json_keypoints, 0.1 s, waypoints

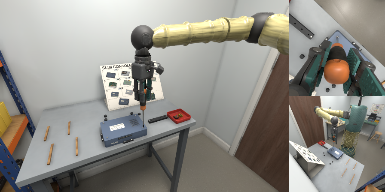R 662 -289 217, 1 -2 -100, 0 100 -2, 30. Base. Camera 329 110 472, 57 -70 -44, -77 -63 1
{"arm": {"points": [661.1, -287.3, 336.5, 662.4, -314.1, 216.9, 662.3, -264.1, 216.2]}, "base": [0.0, 0.0, 0.000]}

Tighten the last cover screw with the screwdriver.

{"arm": {"points": [661.5, -288.5, 332.2, 656.8, -310.6, 212.6, 667.9, -270.5, 212.0]}, "base": [0.0, 0.0, 0.001]}
